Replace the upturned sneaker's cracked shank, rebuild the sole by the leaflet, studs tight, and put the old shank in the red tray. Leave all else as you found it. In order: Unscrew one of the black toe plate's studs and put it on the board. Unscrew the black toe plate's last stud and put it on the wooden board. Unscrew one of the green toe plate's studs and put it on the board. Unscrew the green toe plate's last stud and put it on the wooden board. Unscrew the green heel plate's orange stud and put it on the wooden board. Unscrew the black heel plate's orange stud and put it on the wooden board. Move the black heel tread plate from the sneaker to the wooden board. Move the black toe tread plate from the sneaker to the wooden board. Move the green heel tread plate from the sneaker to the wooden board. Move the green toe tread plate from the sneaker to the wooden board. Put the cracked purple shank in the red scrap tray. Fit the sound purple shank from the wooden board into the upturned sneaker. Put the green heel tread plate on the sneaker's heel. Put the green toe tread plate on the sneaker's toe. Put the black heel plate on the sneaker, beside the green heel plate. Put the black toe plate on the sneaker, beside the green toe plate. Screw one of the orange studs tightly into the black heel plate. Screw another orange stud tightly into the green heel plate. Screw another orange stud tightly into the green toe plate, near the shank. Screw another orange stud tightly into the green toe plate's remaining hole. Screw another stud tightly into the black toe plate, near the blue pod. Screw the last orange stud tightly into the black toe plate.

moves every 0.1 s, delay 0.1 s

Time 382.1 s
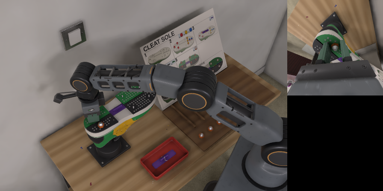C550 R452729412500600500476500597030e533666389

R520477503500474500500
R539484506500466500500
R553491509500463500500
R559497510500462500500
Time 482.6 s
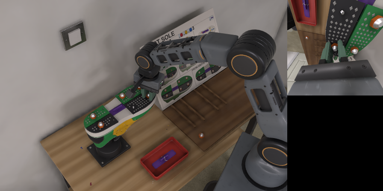C550 R501729435500600500417500555018e564639394

R500500500500557500500
R500500500500557500500
R500500500500557501500
R500500500500552501510
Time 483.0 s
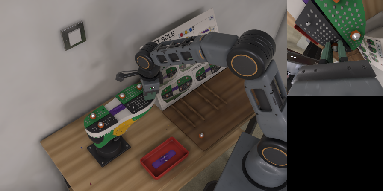C550 R501729435501600500490500599018e564639394

R500500500500532500509
R500500500500511500500
hold
hold
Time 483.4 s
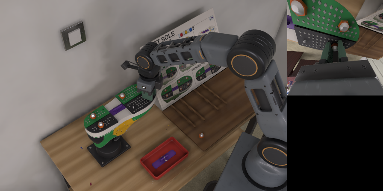C550 R501729435500600500539500592018e564639394

hold
hold
hold
R500500500500496500500
